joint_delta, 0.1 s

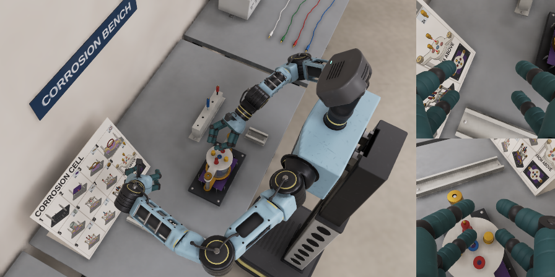R joints 48 27 -68 125 46 -56 105, 375 126 1074, 25 78 -57, 95 -31 0, 21, tips 19 -19 131, 19 19 131, -19 18 131, -19 -18 131. L joints 70 80 -74 87 -55 66 -158, 512 364 1070, 29 -61 -74, -90 -43 0, 59, tips 19 38 131, 19 -38 131, -19 -38 131, -19 37 131. Torso joints 784. Base. Camera 49 750 2329, 25 -43 -87, -84 -54 3

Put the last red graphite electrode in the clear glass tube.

R447593545557398488608501t500500500i500500500m500501500r500500500 L500500500500500500500501t500500500i500500500m500499500r500500500 B500500500
